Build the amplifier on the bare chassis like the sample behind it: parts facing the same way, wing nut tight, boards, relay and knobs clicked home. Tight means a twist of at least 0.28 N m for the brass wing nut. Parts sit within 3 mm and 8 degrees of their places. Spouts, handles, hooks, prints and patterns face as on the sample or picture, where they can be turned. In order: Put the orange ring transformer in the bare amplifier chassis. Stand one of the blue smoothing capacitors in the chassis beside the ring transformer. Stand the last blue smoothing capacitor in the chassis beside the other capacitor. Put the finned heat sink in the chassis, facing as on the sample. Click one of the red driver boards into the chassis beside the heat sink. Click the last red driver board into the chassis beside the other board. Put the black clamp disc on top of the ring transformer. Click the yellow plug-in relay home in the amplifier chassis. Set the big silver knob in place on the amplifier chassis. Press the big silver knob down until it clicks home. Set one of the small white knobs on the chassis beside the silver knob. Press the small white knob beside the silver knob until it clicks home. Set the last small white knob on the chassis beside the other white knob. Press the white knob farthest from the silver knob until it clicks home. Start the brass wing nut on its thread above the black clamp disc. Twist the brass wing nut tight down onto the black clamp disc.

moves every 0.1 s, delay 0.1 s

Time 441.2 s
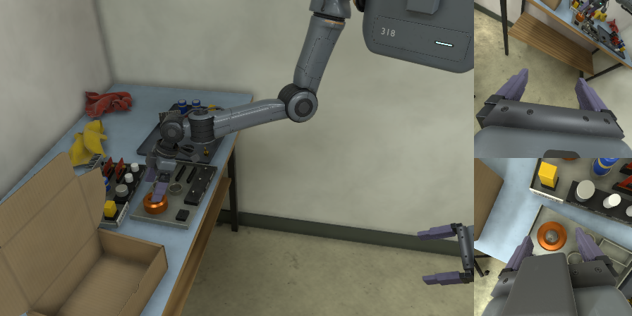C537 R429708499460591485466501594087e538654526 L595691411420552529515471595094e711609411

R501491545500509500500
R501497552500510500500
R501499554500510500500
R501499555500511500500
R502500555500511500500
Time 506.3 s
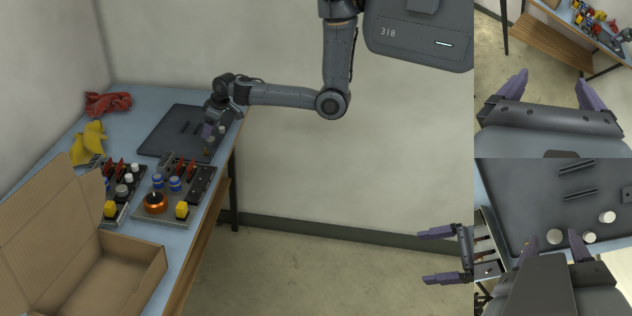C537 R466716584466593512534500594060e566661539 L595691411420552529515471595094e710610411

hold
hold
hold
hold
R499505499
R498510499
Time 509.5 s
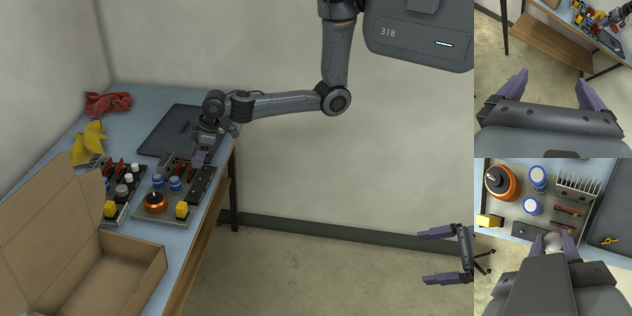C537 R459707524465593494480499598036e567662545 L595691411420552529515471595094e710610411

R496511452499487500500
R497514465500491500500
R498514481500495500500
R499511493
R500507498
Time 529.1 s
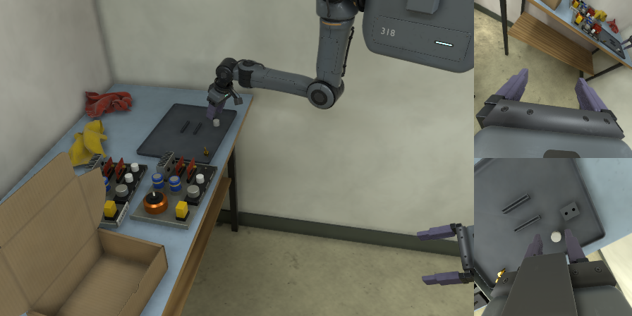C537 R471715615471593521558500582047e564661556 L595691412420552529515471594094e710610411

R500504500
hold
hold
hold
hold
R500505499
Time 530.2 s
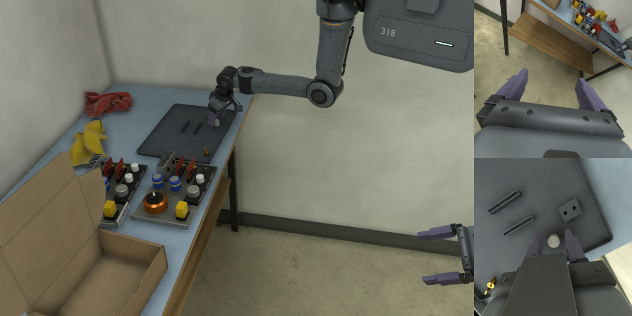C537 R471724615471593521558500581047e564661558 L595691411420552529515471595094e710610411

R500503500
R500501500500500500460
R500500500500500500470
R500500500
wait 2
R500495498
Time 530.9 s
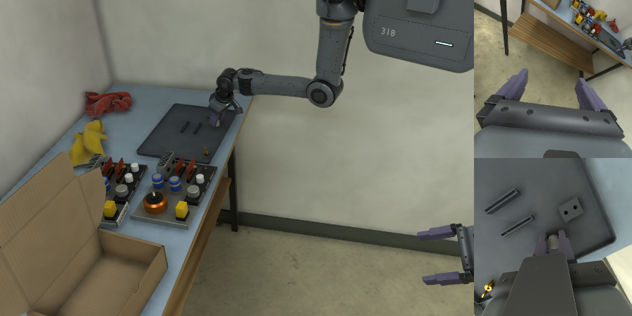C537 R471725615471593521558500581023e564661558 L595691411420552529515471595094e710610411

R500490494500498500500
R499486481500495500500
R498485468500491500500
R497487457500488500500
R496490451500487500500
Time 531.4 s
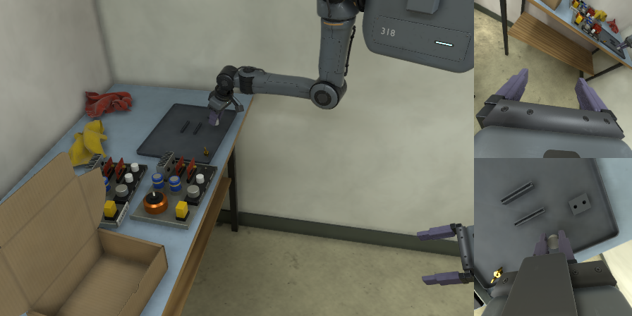C537 R470719607469593519552500585023e567661555 L595691412420552529515471595094e710610411

R496491449500486500500
R496492448499486500500
R497493447499486500500
R496493447500485500500
R497494448500485500500
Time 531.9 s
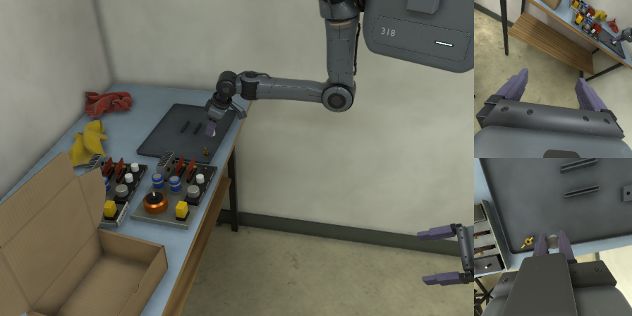C537 R468714579466593510528500596023e574661550 L595691411420552529515471595094e710610411

R496494448499486500500
R497495448499486500500
R497496448500486500500
R497499450500486500500
R497502453500487500500
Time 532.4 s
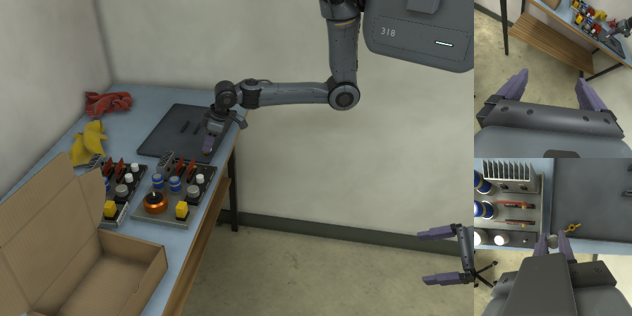C537 R466711550464593501501500600023e576661552 L595691411420552529515471595094e710610411

R498506465499490500500
R499509480499494500500
R499509492
R500506498
R500503500
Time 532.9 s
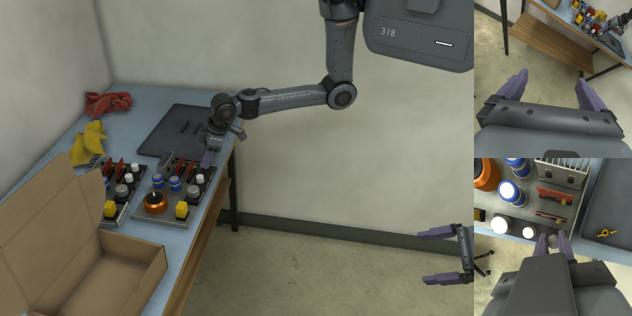C537 R465715534465593495486500599023e573661553 L595691411420552529515471595094e710610411

R500502500
hold
hold
hold
R500502501
R500504501500500501500
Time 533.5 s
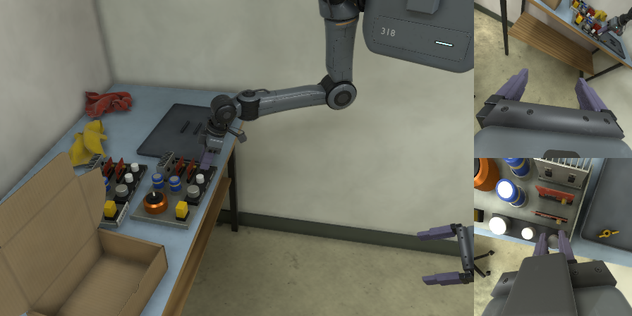C537 R464716534464593495486500599023e573661554 L595691411420552529515471595094e710610411

R501506500
R501507500
R500508500
R501507500
R501503500
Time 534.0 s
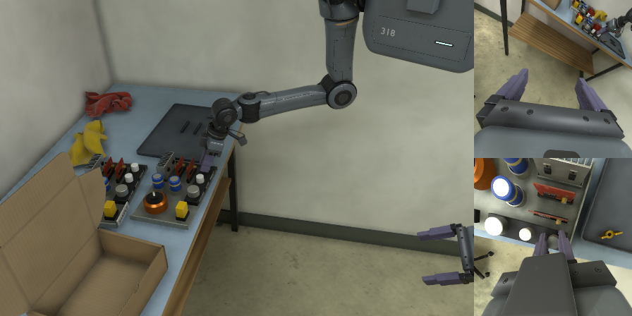C537 R464719535464593495486500599023e573661554 L595691411420552529515471595094e710610411

hold
hold
R501502500500500500511
hold
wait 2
R500500500
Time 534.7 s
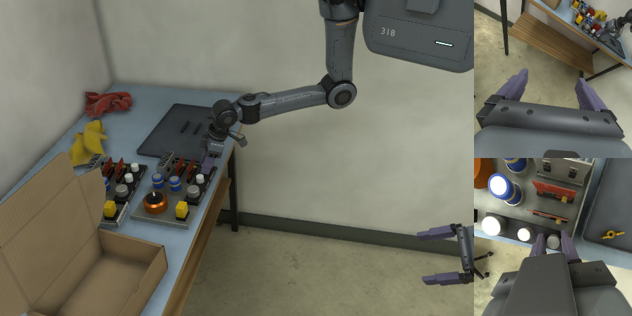C537 R465720535464593495486500599034e573661555 L595691411420552529515471595094e710610411

hold
R499496500
R500489500
R498486500
R496487499
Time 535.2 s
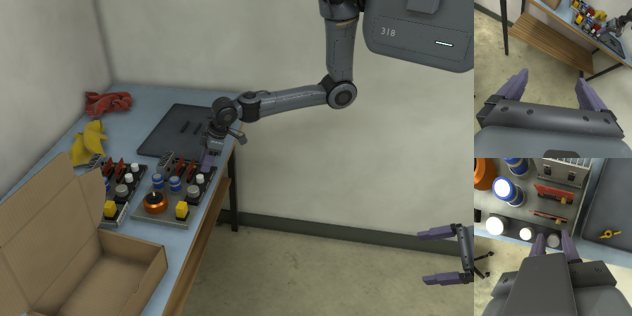C537 R465716535463593495486500599034e573661554 L595691411420552529515471595094e710610411

R495491499
R498496500
hold
hold
R500500500500500500466
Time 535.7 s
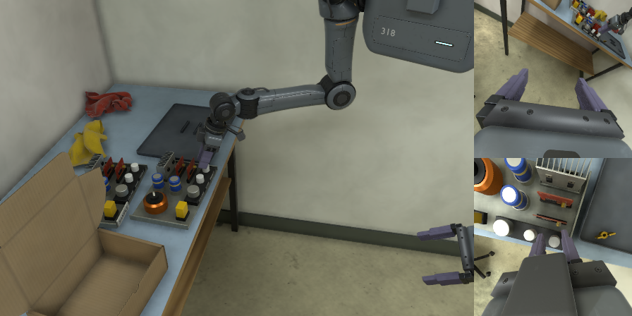C537 R463713534463593495486500599034e572661553 L595691411420552529515471595094e710610411

hold
hold
hold
hold
hold
hold
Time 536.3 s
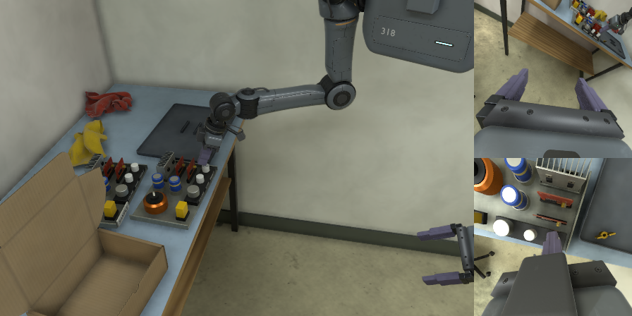C537 R463713534463593495486500599000e572661553 L595691411420552529515471595094e710610411

hold
R500503500
R500506500
R502510500
R504515501
R505518501
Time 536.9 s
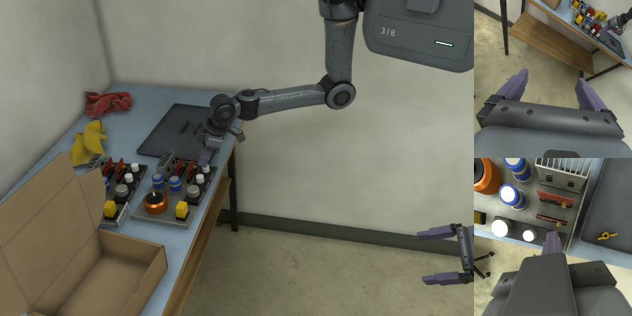C537 R463715534463593495486500599000e573661554 L595691411420552529515471595094e710610411

R506521501e500500507
R506522501
hold
hold
R505516501
R504509501
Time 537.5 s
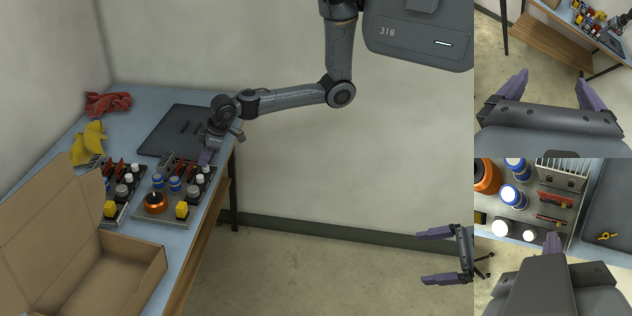C537 R463715534462592494486500599000e573661555 L595691412420552529515471594094e710610411

R502499501501499498500
R501491502501497498500
R499487505501491499500
R498489509501483498500
R499494512502477498500
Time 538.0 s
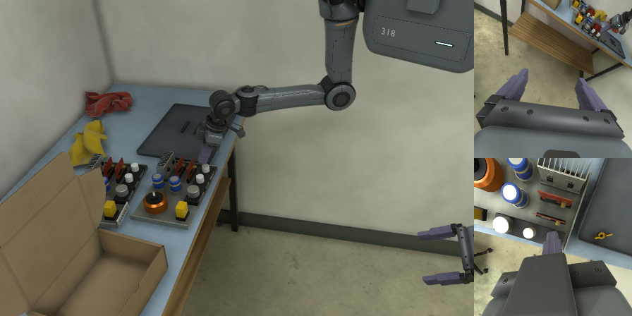C537 R464712536465593493480499598000e572661551 L596691411420552529515471595094e710610411

R500498514503473499500
R501500516505472500500
R500501517506472500530
R500502517506473499500
R500503517507473498500
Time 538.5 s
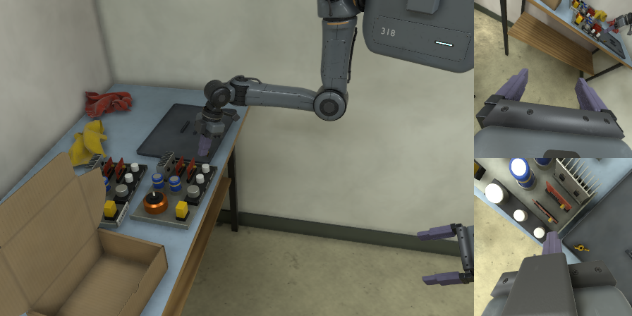C537 R464710543472595484436494576000e563661536 L595691411420552529515471595094e710610411

R500503517508473497500
R500503518508473496500
R501503518508474495500
R501503517508474495500
R501504518508474495500
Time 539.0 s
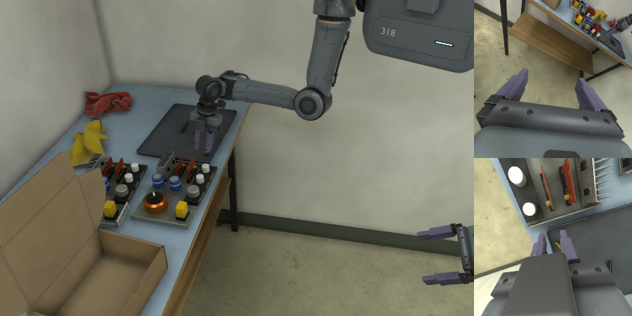C537 R464712553486598487406491533030e550659536 L595691411420552529515471595094e710610411

R500504518508474495500
R500505518507474495500
R500506517506475496500e493500518
R500508513505480498500e502502519
R501510508503487499500e506502519
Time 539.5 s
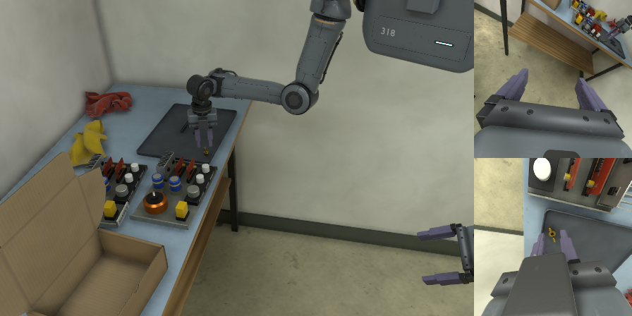C537 R464714563499600497401499484030e542659544 L595691411420552529515471595094e710610411

R501508504501494500500
R500506501
hold
hold
hold
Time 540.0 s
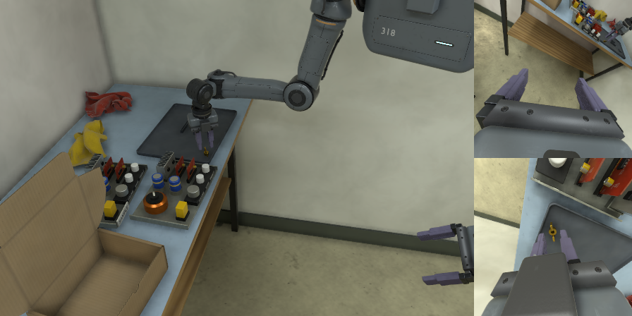C537 R464718565500600500404500472030e544659550 L595691411420552529515471595094e710610411

hold
R500504500500502500485
R500508500501503500500
R501510500501502500500
R501510500500501500500
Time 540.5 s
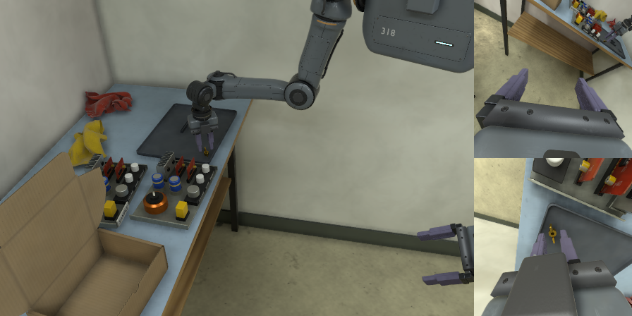C537 R464720565500600501403500474030e545659552 L595691411420552529515471595094e710610411

R500509500499501500477
R500506500
hold
R501503500
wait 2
R501496500
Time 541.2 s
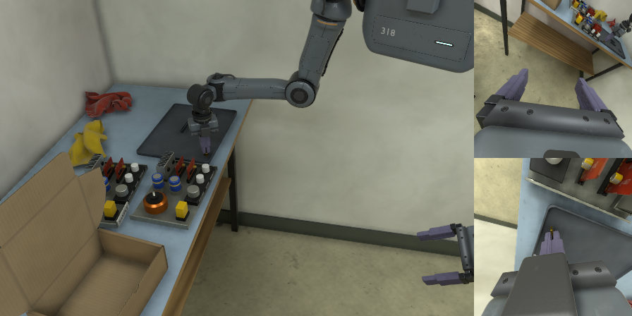C537 R464723565500600500403500475004e546659556 L595691411420552529515471595094e710610411

R500488499
R497476494500498501500
R493470488500495502500
R489473479500491505500
R485479473500488508500
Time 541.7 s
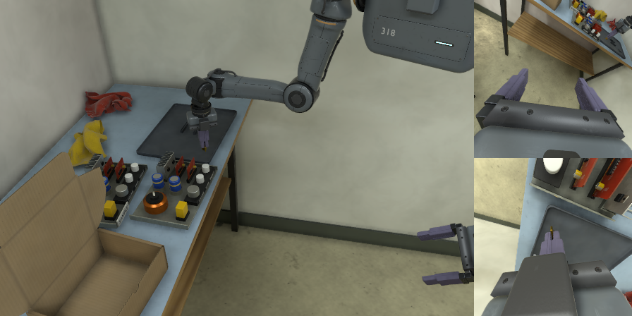C537 R463714562498600499404498472004e543659546 L595691411420552529515471595094e710610411

R483486472500487511500
R482490471499487513500e512504519
R482492471500487513500e512504530
R482494470500487513500
R481494468501486512500
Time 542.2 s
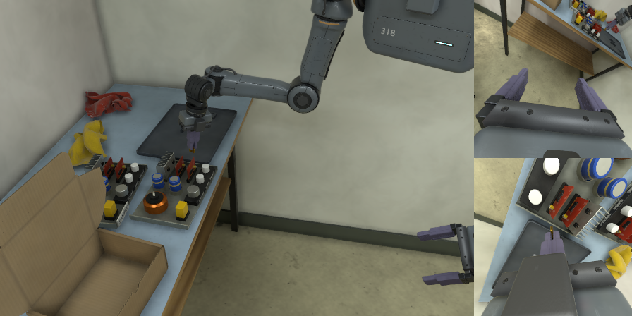C537 R454706547479598498416480450004e547660550 L595691411420552529515471594094e710610411

R481494466502485510500
R481494463503485506500
R481495461504484503500
R482495462505484498500
R484495466506485494500
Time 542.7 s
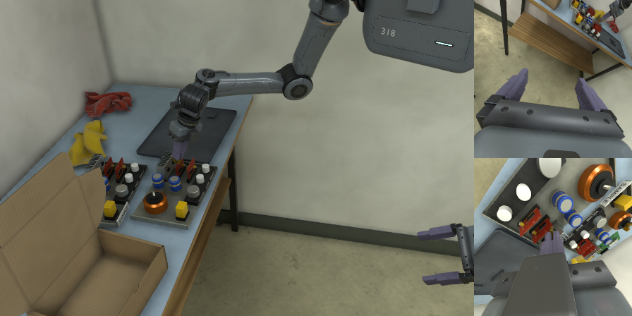C537 R443703528466594495436473428004e539656564 L595691411420552529515471595094e710610411

R486496468506487491500
R488498470505487490500
R488498471505487489500
R489498472504488488500
R489498471503487488500e465472470
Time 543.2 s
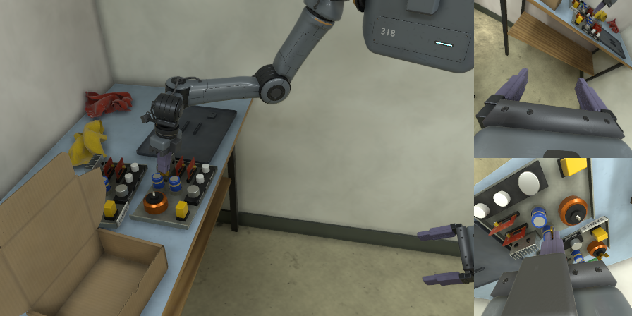C537 R436702511483598498455490411004e519649546 L595691411420552529515471595094e710610411

R489500471503487489500e466469477
R490505477502490493500
R492508484501493497500
R497509492500496499500
R500507497
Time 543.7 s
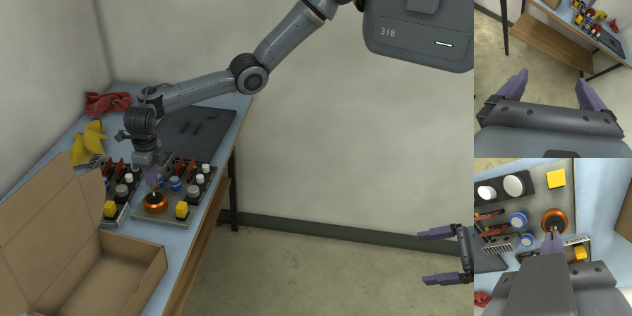C537 R430703497500600501473500404004e503634535 L595691411420552529515471595094e710610411

R500504500
R500502501
hold
hold
hold
R500503500
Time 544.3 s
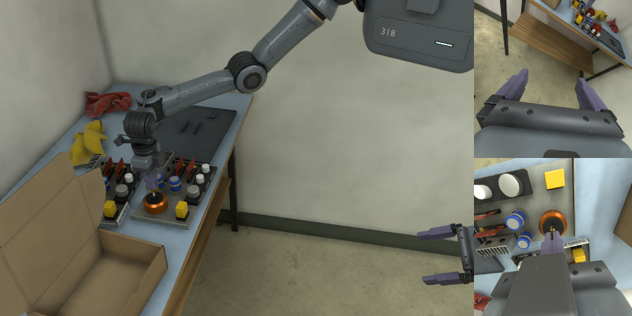C537 R430705497500600500474500403004e502634536 L595691411420552529515471595094e710610411

R500505499
R501506499
R500508500
R500508501
R500505500
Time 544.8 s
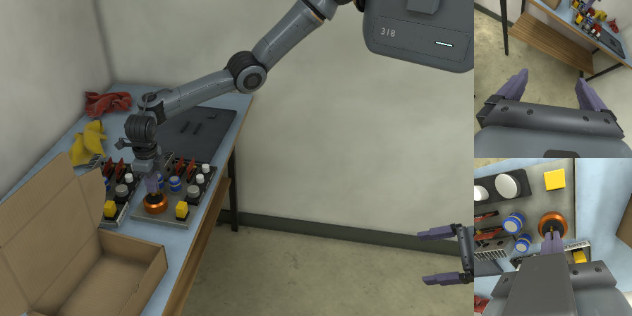C537 R430708497500600500474500403004e502634536 L595691411420552529515471595094e710610411

R500504500
hold
hold
R500504500500511500500
R499504500500524500500
R499504500500538500500
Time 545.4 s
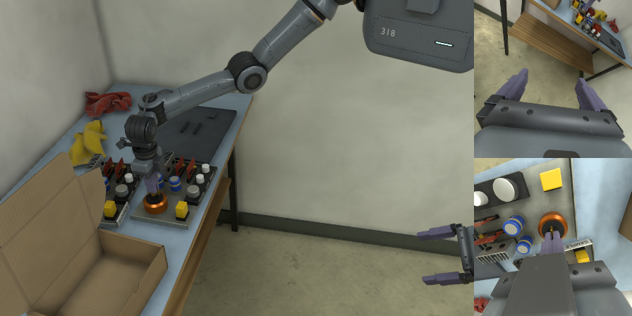C537 R430708496500600500464500407004e502634536 L595691411420552529515471595094e710610411

R499504500499548500500
R499504500499552500500
R500504500500553500500
R500504501500552500500
R500504501500552500500
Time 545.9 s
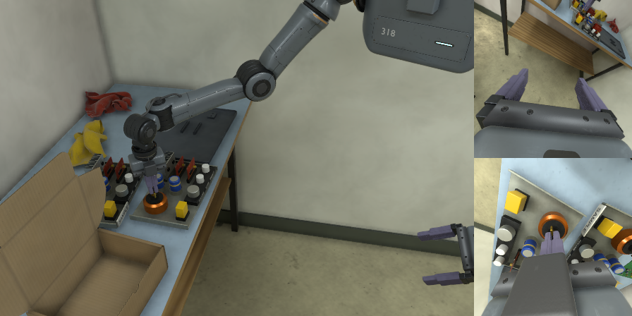C537 R430708496500600500405500470004e508639533 L595691411420552529515471595094e710610411

R500504501500553500500
R500503501500553501500
R500503501500553501500
R500503501500553500500
R501503501499553500500
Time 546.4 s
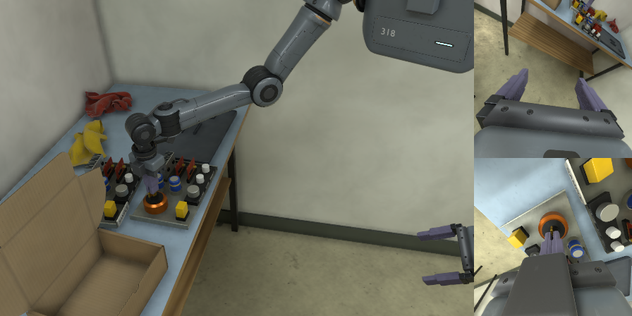C537 R429708496500600500422500563004e513642530 L595691411420552529515471595094e710610411

R501503501499552500500
R501503500500553500500
R501503500500553500500e499494487
R501503500499553500500
R501503500499552500500
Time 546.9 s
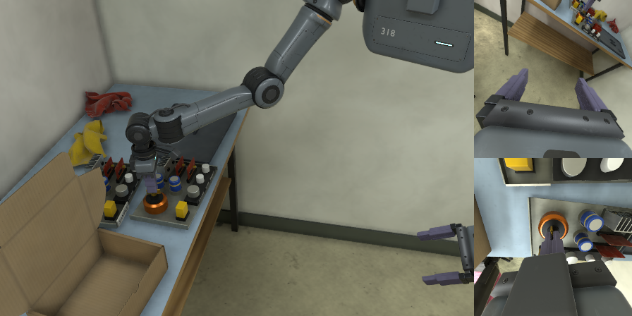C537 R429708497500600500509500600004e513641525 L595691411420552529515471595094e710610411

R501503500500552500500
R501502500500553500500
R501502500500553500500
R500502499500553500500
R500502499500552500500
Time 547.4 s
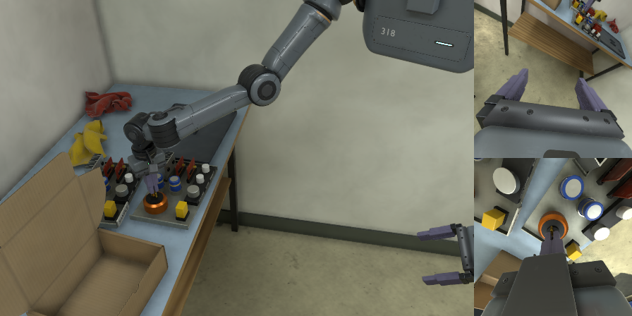C537 R430708497500600500588500548004e510635518 L595691411420552529515471595094e710610411

R500502499500552501500
R500502499500553501500
R499502499500552500500
R499502499500552500500
R499502499500551501540
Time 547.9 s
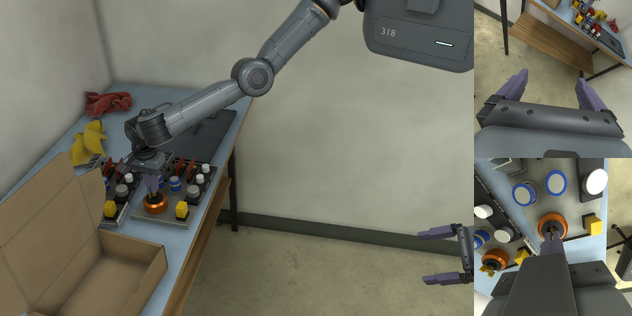C537 R430708497501600500584499445004e504624511 L596691412420552529515471595094e710610411

R499502499500542501540
R499502499500531500540
R499501499500518500540
R499499500500506501529
hold
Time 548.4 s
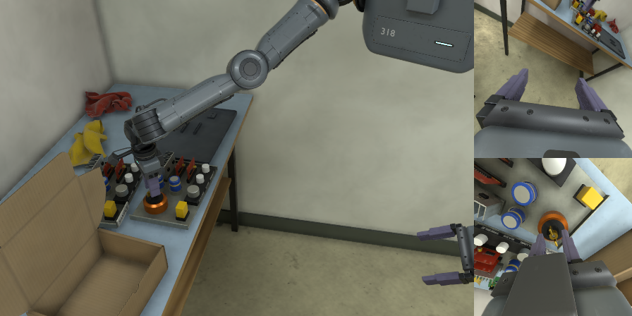C537 R429708497500600500549500413042e502620510 L595691411420552529515471595094e710610411

hold
hold
hold
hold
R500501500500489500500
R500500500500476500500
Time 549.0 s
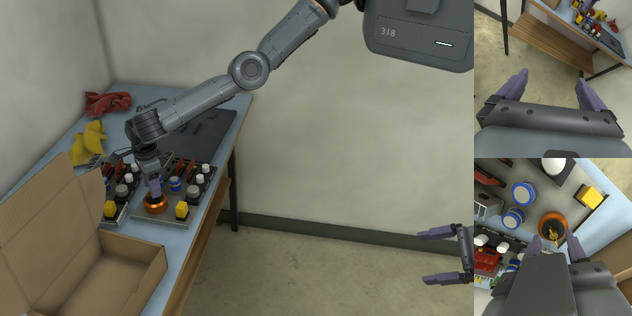C537 R429709497500600500549500413050e503621510 L595691411420552529515471595094e710610411

R500500500500463500500e506511504
R500501500500452500500
R501501500500448500500
R500500500500447500500
R500500500500447500500
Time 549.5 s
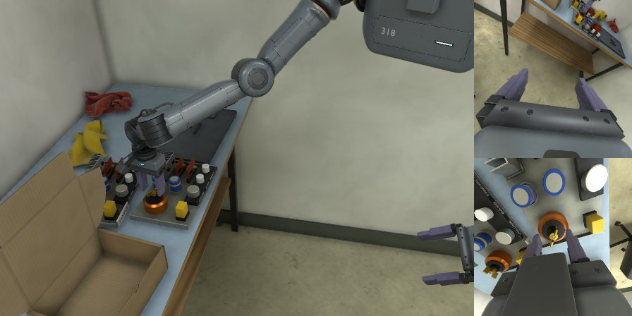C537 R430709497500600500595500467050e506627512 L595691411420552529515471595094e710610411

R500500500500448500500
R500500500500448500500
R500500500500447500500
R500501500500447500500
R500501500500448499500
